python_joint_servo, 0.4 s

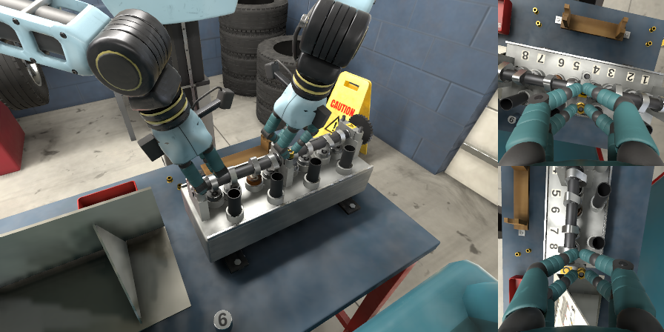R joints 90 41 -105 98 -81 62 -133, 476 -101 194, -2 28 -96, 99 10 0, 0, tips 19 -10 129, 19 5 127, -19 13 131, -19 -12 131. L joints 99 17 -118 78 -60 74 152, 460 63 193, -28 -5 -96, -20 98 0, 0, tips 19 8 128, 19 -5 127, -19 -12 130, -19 12 130. Torso joints 804. Base. Camera 800 -191 509, -66 35 -66, 47 89 0
right.servo_j([1.578, 0.712, -1.839, 1.709, -1.412, 1.087, -2.314])
right.gripper.move(0.000)
right.move_thumb(0.019, -0.010, 0.129)
right.move_index(0.019, 0.005, 0.127)
right.move_middle(-0.019, 0.013, 0.131)
right.move_ring(-0.019, -0.012, 0.131)
left.servo_j([1.721, 0.299, -2.068, 1.364, -1.046, 1.292, 2.654])
left.gripper.move(0.000)
left.move_thumb(0.019, 0.008, 0.128)
left.move_index(0.019, -0.005, 0.127)
left.move_middle(-0.019, -0.012, 0.130)
left.move_ring(-0.019, 0.012, 0.130)
torso.move(0.804)
base.move(0.000, 0.000, 0.000)

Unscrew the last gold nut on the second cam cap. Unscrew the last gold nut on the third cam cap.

right.servo_j([1.573, 0.646, -1.831, 1.597, -1.288, 1.207, -2.826])
right.move_thumb(0.019, 0.000, 0.125)
right.move_index(0.019, -0.009, 0.120)
right.move_middle(-0.019, -0.010, 0.119)
right.move_ring(-0.019, 0.012, 0.119)
left.servo_j([1.741, 0.315, -2.089, 1.388, -1.013, 1.248, 2.747])
left.move_thumb(0.019, 0.002, 0.125)
left.move_index(0.019, 0.005, 0.122)
left.move_middle(-0.019, 0.006, 0.122)
left.move_ring(-0.019, -0.007, 0.122)
